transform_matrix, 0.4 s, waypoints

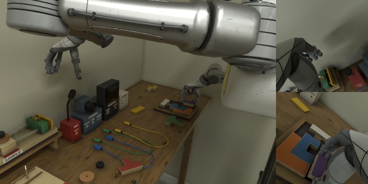R 318 -523 52, 0 0 -100, 100 -8 -1, 54, tips 13 14 134, 26 84 136, 7 84 135, -11 46 60. L 679 80 330, 0 0 -100, -100 0 0, 104, tips 9 10 133, 25 -112 135, 6 -113 135, -11 -113 131. Base. Camera 107 721 621, 37 -84 -40, -91 -42 6
right matrix: 0.079 0.997 -0.005 0.318 0.997 -0.079 0.002 -0.523 0.002 -0.005 -1.000 0.052; gripper: 0.054; thumb: 0.013 0.014 0.134; index: 0.026 0.084 0.136; middle: 0.007 0.084 0.135; ring: -0.011 0.046 0.060
left matrix: 0.001 -1.000 -0.002 0.679 -1.000 -0.001 0.002 0.080 -0.002 0.002 -1.000 0.330; gripper: 0.104; thumb: 0.009 0.010 0.133; index: 0.025 -0.112 0.135; middle: 0.006 -0.113 0.135; ring: -0.011 -0.113 0.131
base: 0.000 0.000 0.000

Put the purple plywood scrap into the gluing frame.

right matrix: 0.088 0.996 -0.006 0.319 0.996 -0.088 0.004 -0.524 0.003 -0.006 -1.000 0.043; gripper: 0.039; thumb: 0.012 0.035 0.131; index: 0.025 0.073 0.134; middle: 0.007 0.074 0.132
left matrix: 0.001 -1.000 -0.001 0.679 -1.000 -0.001 0.001 0.080 -0.001 0.001 -1.000 0.329
